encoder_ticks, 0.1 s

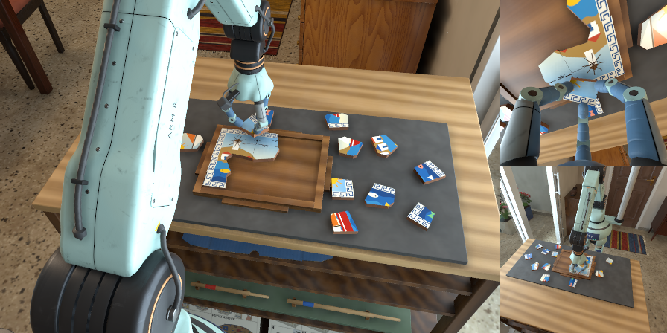R joints -2 34 96 1 42 -40, 514 18 76, 0 1 -100, 75 66 1, 38, tips 0 -26 145, 25 13 146, -24 13 146. Torso joints 280. Base. Camera -158 -209 718, 63 22 -75, 28 -96 -5
2029,2439,3141,2054,2525,1595,38,0,-26,145,25,13,146,-24,13,146,280,0,0,2048

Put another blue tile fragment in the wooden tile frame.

2091,2436,3148,2055,2521,1259,24,0,-21,144,16,9,142,-15,9,143,280,0,0,2048
